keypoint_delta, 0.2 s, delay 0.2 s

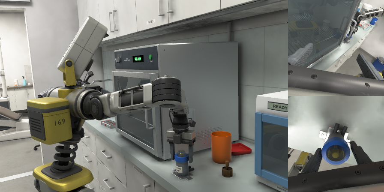R 134 425 1026, 0 100 0, 86 0 -51, 69. L -233 189 1403, 84 33 -44, -45 -5 -89, 110. Base. Camera 499, -1 15 99, 100 6 0

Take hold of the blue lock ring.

R500500500545500474455500527 L500500500
